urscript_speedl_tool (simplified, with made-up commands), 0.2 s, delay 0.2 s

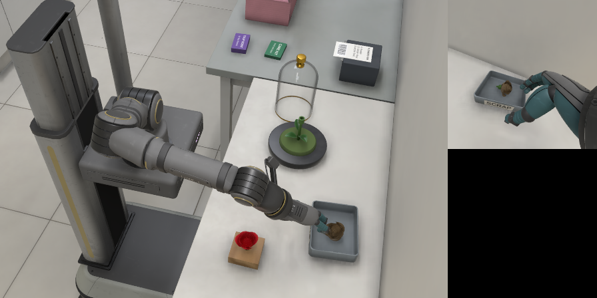R 189 941 618, 18 91 37, 90 0 -44, 59, tips 12 3 105, 18 75 106, 3 75 105. Base. Camera 1890, 0 75 66, 100 -1 0

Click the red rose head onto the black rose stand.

speedl(in_tool([-0.112, -0.164, -0.039, 0.02, -0.63, -0.18]), a=5)
rq_move(67)
set_thumb([0.000, 0.000, 0.000])
set_index([0.000, 0.000, 0.000])
set_middle([0.000, 0.000, 0.000])
set_base([0.000, 0.000, 0.00])
